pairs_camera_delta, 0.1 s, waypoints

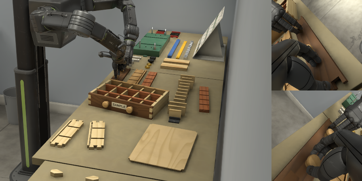R -98 -75 1998, -4 94 35, 9 -34 93, 19, tips 13 25 104, 20 56 105, 5 56 105, -8 33 49, -18 33 45. L -63 -127 2159, -2 90 43, 23 -41 88, 39, tips 13 -13 105, 19 -65 106, 5 -65 105, -8 -34 55, -18 -32 50. Base. Camera 720, 4 -93 -38

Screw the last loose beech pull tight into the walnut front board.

R: position x=+0 y=+0 z=+1 rotation rx=-0.5 ry=+31.4 rz=+12.5 grip=-15 thumb thumb_x=+2 thumb_y=+20 thumb_z=-8 index index_x=-2 index_y=-14 index_z=-4 middle middle_x=+0 middle_y=-12 middle_z=-5 ring ring_x=+0 ring_y=+0 ring_z=-1 little little_x=+0 little_y=+1 little_z=-1 | L: position x=+0 y=+5 z=+5 rotation rx=+0.8 ry=+0.6 rz=+0.0 grip=+1 thumb thumb_x=+0 thumb_y=+0 thumb_z=+0 index index_x=+1 index_y=+1 index_z=+0 middle middle_x=+1 middle_y=-2 middle_z=+1 ring ring_x=+0 ring_y=+0 ring_z=+0 little little_x=+0 little_y=+0 little_z=+0 | base forward=+0 left=-1 turn_left=+0.0
